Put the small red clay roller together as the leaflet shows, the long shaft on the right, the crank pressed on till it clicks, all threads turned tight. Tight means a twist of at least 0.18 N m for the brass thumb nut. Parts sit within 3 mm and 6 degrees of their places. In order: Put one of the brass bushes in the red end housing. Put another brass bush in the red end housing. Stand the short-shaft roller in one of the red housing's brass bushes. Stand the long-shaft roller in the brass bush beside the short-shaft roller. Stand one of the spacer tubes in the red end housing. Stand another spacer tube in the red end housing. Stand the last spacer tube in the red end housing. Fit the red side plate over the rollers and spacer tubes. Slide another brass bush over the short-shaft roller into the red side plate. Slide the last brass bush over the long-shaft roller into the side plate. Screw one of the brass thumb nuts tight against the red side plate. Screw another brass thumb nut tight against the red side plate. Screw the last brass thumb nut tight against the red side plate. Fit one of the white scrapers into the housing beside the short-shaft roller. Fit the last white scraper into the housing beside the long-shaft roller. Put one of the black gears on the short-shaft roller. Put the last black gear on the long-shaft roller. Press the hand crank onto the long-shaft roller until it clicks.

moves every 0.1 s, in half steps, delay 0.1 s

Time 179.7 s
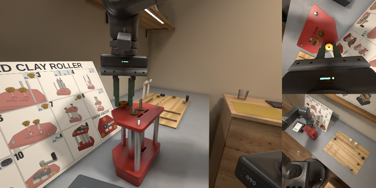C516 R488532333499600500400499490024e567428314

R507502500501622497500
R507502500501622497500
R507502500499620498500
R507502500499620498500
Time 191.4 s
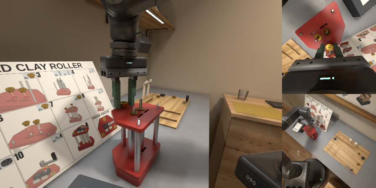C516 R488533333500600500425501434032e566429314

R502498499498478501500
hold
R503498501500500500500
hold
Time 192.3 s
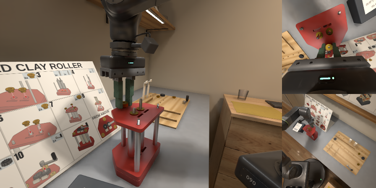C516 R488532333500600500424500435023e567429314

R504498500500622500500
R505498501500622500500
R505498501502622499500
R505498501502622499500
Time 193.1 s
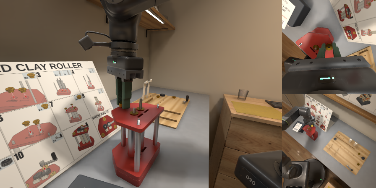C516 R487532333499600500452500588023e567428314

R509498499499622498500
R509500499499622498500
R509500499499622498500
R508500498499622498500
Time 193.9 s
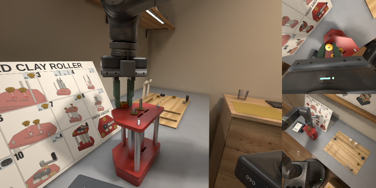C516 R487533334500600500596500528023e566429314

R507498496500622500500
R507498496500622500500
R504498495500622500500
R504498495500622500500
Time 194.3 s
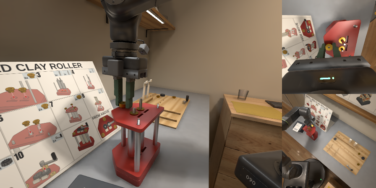C516 R488533334500600500581500442023e567429314

R504498495500616500510
R502498496500586500509
R503498498500550500500
R503498498500524500500
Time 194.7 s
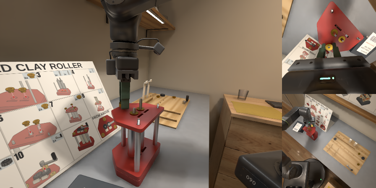C516 R488533334500600500523500403023e566429314

hold
hold
hold
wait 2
R502498499500450500500
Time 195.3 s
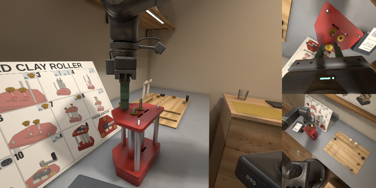C516 R488533333500600500517500401032e566429314

R502498499498400501500
R502500499498380501500
R503498501500380500500
R502498499500380500500
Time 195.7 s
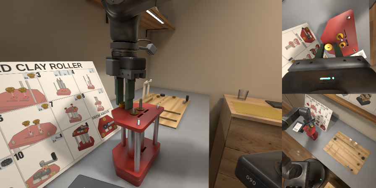C516 R488533333500600500576500435032e566429314

R502498499500380500500
R502500499500380500500
R504498500500380500500
R503498501500380500500
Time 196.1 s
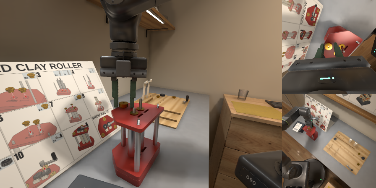C516 R488533333500600500598500519032e566429314

R502498499500380500500
R502500499500378500500
R502498499500378500500
R503498501500380500500
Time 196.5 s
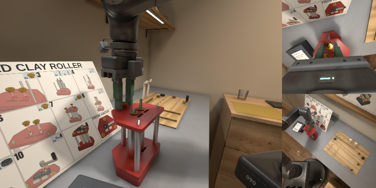C516 R488533333500600500546500589032e566429314

R503498501500380500500
R503498498500380500500
R503498498500380500500
R502498499500380500500
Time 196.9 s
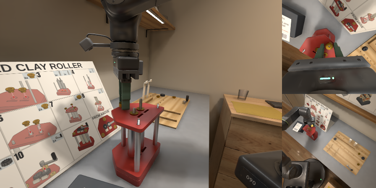C516 R488533333500600500460500592032e566429314

R503498501500380500500
R503500501500380500500
R502498499500380500500
R502498499500378500500
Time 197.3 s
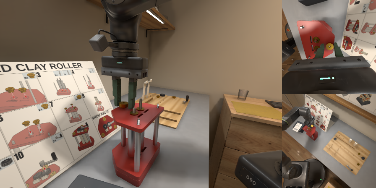C516 R488533333500600500404500526032e566429314

R502498499500378500500
R503500501500380500500
R502498499500386500468
R502498499500416500500
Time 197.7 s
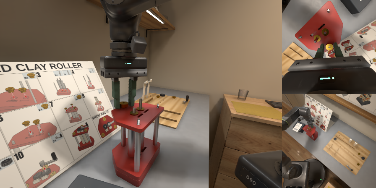C516 R488533333501600500419501441032e566429314

R502498499500450500500
R503498501498478501500
hold
R503498501501500502500
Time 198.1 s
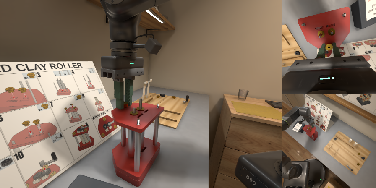C516 R488533333500600500443500418023e566429314

hold
hold
hold
R503498501500550500500
R503498501500600500500
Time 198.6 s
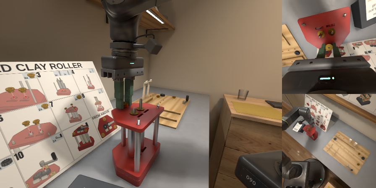C516 R488533333500600500443500418023e566429314

R503498501500620500500
R504498500500622500500
R505498501500622500500
R505498501500622500500
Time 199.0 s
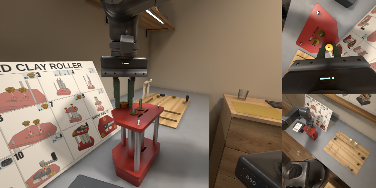C516 R488533333500600500401500484023e566429314

R505498501500622500500
R507498500500622500500
R507498500500624500500
R507498500501624497500
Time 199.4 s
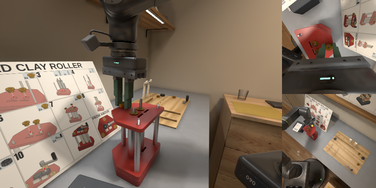C516 R487533333500600500425500567023e566429314

R507498500499622498500
R509498499499622498500
R509498499499622498500
R509498499499622498500
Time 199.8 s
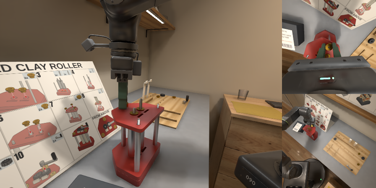C516 R487533334499600500506500600023e566429314

R508498498499622498500
R508498498499622498500
R507498496497622499500
R507498496497622499500
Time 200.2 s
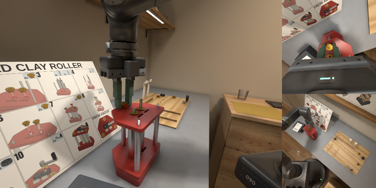C516 R487533334500600501581500558023e566429314

R507498496497622499500
R507498496500624500500
R506498494500624500500
R504498495500622500500
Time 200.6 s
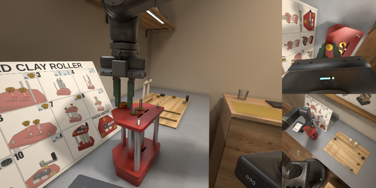C516 R488533334500600500596500472023e566429314

R504498495500622500500
R504498495500616500510
R502498496500586500509
R502498496500550500500
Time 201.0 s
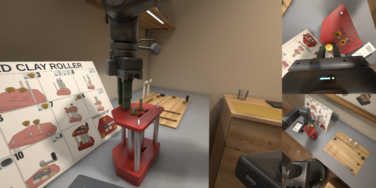C516 R488533334500600500540500408023e566429314

R503498498500524500500
hold
hold
R502498499
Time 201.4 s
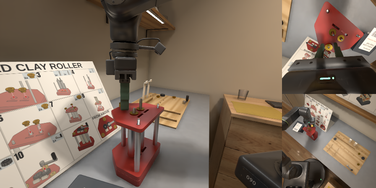C516 R488533333500600500517500401032e566429314

hold
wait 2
R502498499498454501500
R502498499498408501500
R503498501500390500500
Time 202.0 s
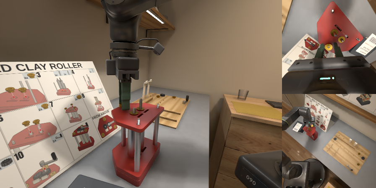C516 R488533333500600500539500408032e566429314

R503500501500388500500
R502500499500388500500
R502498499500388500500
R503498498500388500500
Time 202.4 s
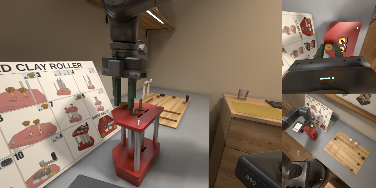C516 R488533333500600500594500467032e566429314

R502498499498388501500
R502498499498388501500
R503498501500388500500
R503498501500388500500
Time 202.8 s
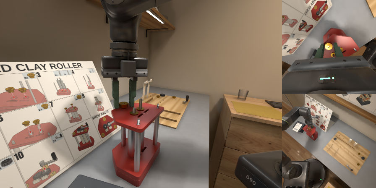C516 R488533333500600499588500547032e566429314

R502498499500388500500
R502498499500388500500
R503498498500386500500
R503500501500386500500
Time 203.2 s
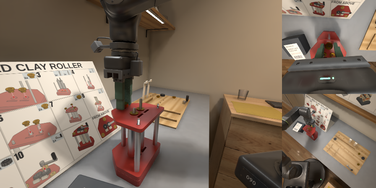C516 R488533333501600500524500597032e566429314

R503500501500388500500
R502498499500390500500
R502498499500388500500
R502498499498388501500
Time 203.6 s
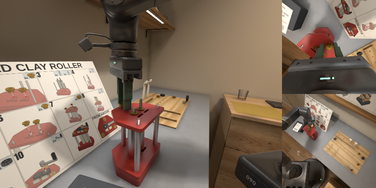C516 R488533333501600500444500583032e566429314

R502498499498388501500
R503498501501388502500
R503498501501392502468
R503498498500420500500
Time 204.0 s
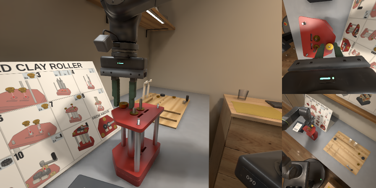C516 R488533333500600500401500514032e566429314

R502498499500452500500
R504500500500478500500
hold
hold
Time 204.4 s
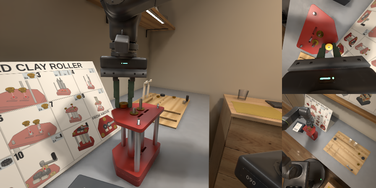C516 R488533333500600500402500482023e566429314

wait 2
R506498499500550500500
R506500499500600500500
R506498499500618500500
R506498499500620500500
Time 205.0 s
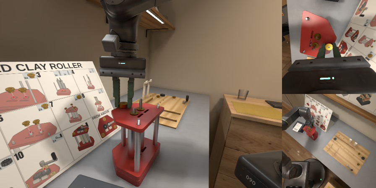C516 R488533333500600500401500517023e566429314

R506498499499620498500
R506498499499622498500
R506498499500622500500
R506498499500620500500
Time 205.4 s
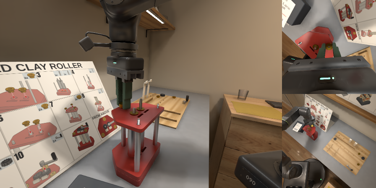C516 R487533333500600500450500586023e566429314

R506498499499620498500
R506498499499620498500
R506498499499622498500
R506498499500620500500
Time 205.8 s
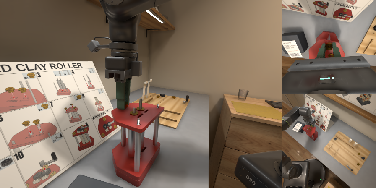C516 R487533334500600500534500594023e566429314

R506498499500606500500
R506498499500592500500
R505498497498578501500
R505498497498564501500
